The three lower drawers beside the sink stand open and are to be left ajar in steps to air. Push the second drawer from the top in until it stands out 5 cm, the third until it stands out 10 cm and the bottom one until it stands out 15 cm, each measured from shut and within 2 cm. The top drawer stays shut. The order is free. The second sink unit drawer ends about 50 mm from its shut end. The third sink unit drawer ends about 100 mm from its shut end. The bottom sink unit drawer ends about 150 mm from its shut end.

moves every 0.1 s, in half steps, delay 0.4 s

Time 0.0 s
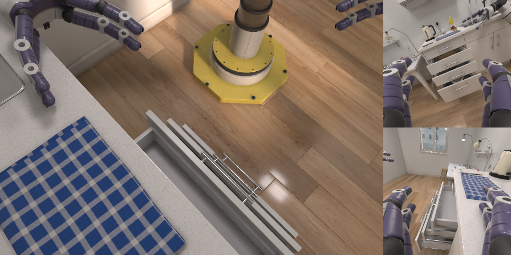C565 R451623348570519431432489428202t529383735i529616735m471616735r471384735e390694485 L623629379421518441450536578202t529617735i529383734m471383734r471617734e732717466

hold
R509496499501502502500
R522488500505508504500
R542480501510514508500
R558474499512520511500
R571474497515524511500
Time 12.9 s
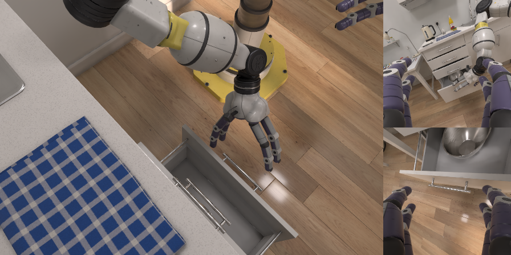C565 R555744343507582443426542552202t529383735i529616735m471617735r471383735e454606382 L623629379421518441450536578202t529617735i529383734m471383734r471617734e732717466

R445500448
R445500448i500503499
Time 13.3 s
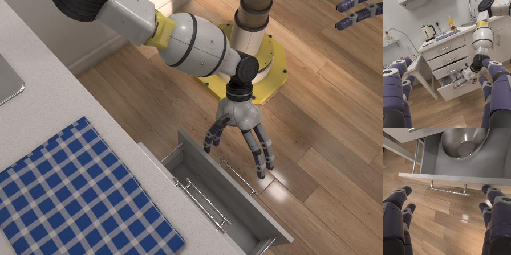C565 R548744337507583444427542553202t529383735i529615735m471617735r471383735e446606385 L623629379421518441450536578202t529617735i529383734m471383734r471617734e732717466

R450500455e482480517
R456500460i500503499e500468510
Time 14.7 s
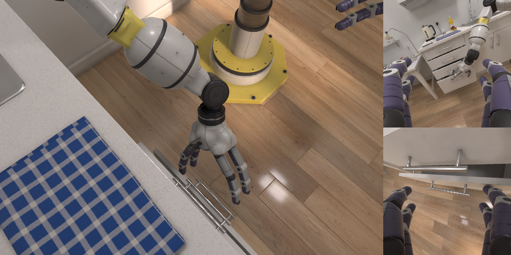C565 R527744317508582444426543552202t529383735i529618734m471617735r471383735e435600394 L623629379421518441450536578202t529617735i529383734m471383734r471617734e732717465

R552444547
R542446539
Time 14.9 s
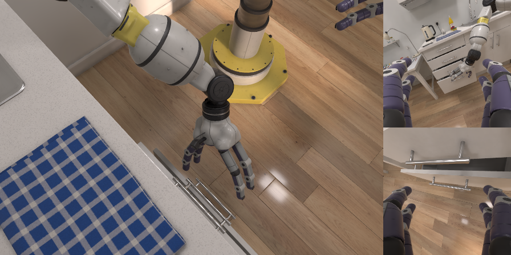C565 R532742321508582443426543552202t529383735i529618734m471617735r471383735e437599393 L623629379421518441450536578202t529617735i529383734m471383734r471617734e732717465

R534454528
R525464522
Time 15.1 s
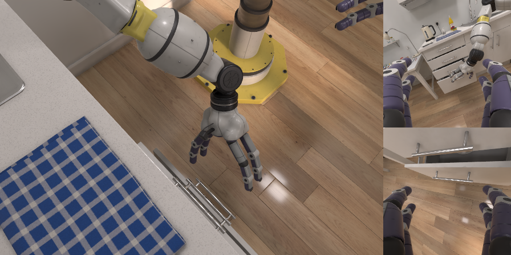C565 R538738327508582443426543551202t529383735i529617734m471617735r471383735e440596391 L623629379421518441450536578202t529617735i529383734m471383734r471617734e732717465

R516472513
R511480509
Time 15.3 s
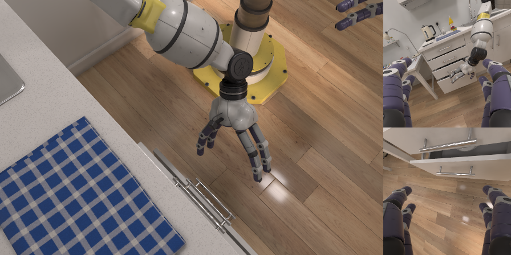C565 R544732333508582443426543552202t529383735i529617734m471617735r471383735e443592391 L623629379421518441450536578202t529617735i529383734m471383734r471617734e732717465

hold
R503498501
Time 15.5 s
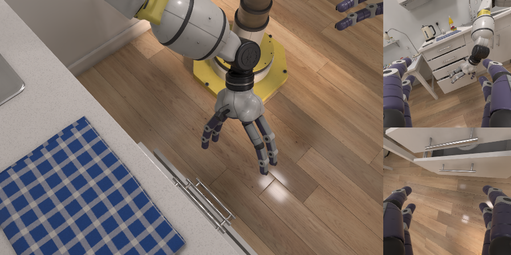C565 R547726336508582443426543551202t529383735i529617734m471617735r471383735e446588391 L623629379421518441450536578202t529617735i529383734m471383734r471617734e732717465

hold
hold
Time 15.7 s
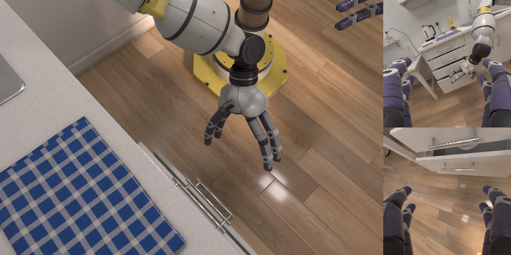C565 R549723338507582443426543552202t529383735i529617734m471617735r471383735e447586392 L623629379421518441450536578202t529617735i529383734m471383734r471617734e732717465

hold
hold
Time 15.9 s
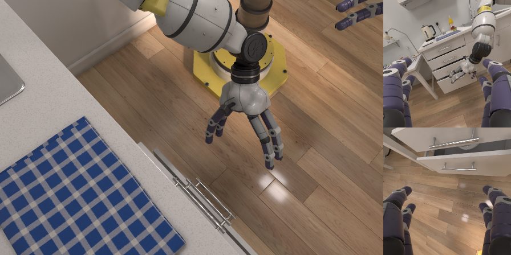C565 R550722339507582443426542552202t529383735i529617734m471617735r471383735e447585392 L623629379421518441450536578202t529617735i529383734m471383734r471617734e732717465

hold
hold
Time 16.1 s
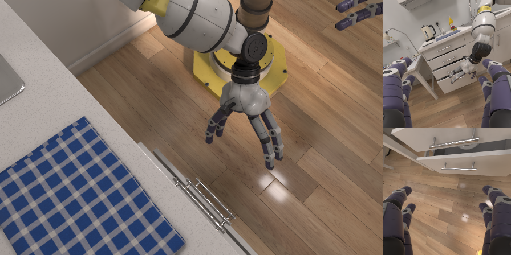C565 R550722339507582443426542552202t529383735i529617734m471617735r471383735e447585392 L623629379421518441450536578202t529617735i529383734m471383734r471617734e732717465

hold
hold
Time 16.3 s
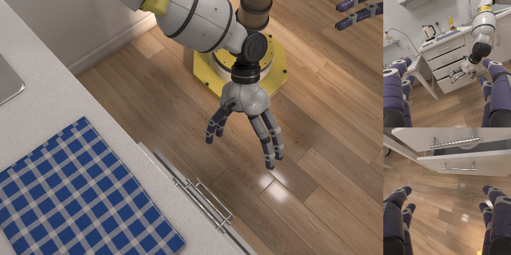C565 R550722339507582443426542552202t529383735i529617734m471617735r471383735e447585392 L623629379421518441450536578202t529617735i529383734m471383734r471617734e732717465

hold
hold
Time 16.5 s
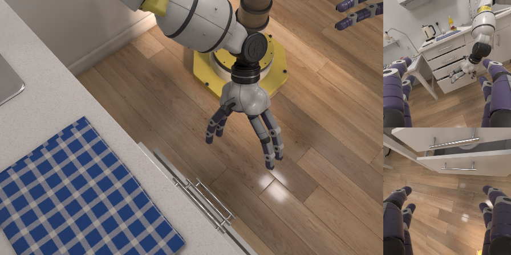C565 R550722339508582443426542552202t529383735i529617734m471617735r471383735e447585392 L623629379421518441450536578202t529617735i529383734m471383734r471617734e732717465

hold
hold
